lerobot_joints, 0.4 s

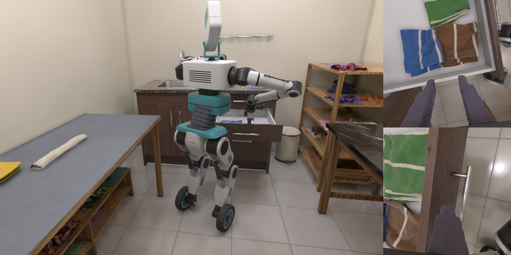R joints 66 61 -113 136 -155 59 158, 334 -178 723, 36 19 -91, -81 -42 -41, 0. L joints 98 34 -86 106 98 -92 6, 433 105 963, 3 -7 -100, -92 -40 0, 40. Torso joints 320. Base. Camera -1263 -846 1351, 74 57 -35, 60 -80 -2
{"right_j1.pos": 66.3, "right_j2.pos": 61.0, "right_j3.pos": -112.7, "right_j4.pos": 136.0, "right_j5.pos": -154.8, "right_j6.pos": 59.3, "right_j7.pos": 157.5, "right_grip.pos": 0, "left_j1.pos": 98.1, "left_j2.pos": 34.3, "left_j3.pos": -85.9, "left_j4.pos": 105.8, "left_j5.pos": 98.3, "left_j6.pos": -92.3, "left_j7.pos": 5.8, "left_grip.pos": 31, "t1.pos": 320.4, "forward.pos": 0.0, "left.pos": 0.0, "turn_left.pos": 0.0}

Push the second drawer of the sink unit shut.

{"right_j1.pos": 66.6, "right_j2.pos": 60.3, "right_j3.pos": -112.2, "right_j4.pos": 135.2, "right_j5.pos": -153.9, "right_j6.pos": 59.3, "right_j7.pos": 157.2, "right_grip.pos": 0, "left_j1.pos": 98.1, "left_j2.pos": 34.3, "left_j3.pos": -85.9, "left_j4.pos": 105.7, "left_j5.pos": 98.2, "left_j6.pos": -92.2, "left_j7.pos": 5.8, "left_grip.pos": 31, "t1.pos": 320.4, "forward.pos": 0.1, "left.pos": 0.0, "turn_left.pos": 0.0}
